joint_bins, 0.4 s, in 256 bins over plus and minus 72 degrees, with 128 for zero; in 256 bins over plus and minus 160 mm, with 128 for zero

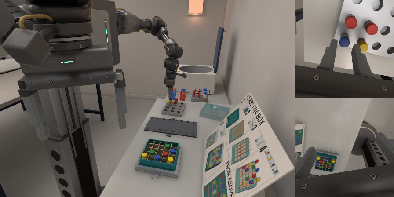R joints 145 59 -134 131 -77 23 -148, 380 -400 1241, 0 0 -100, -84 -55 0, 110. L joints 83 77 -123 116 -54 -18 -52, 311 491 938, 0 0 -100, 8 -100 0, 28. Torso joints 906. Base. Camera 567 -594 1391, -33 86 -39, 94 35 -3

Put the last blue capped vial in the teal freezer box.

128 128 128 128 128 128 128 255 122 125 127 124 135 127 126 65 128 128 128 128
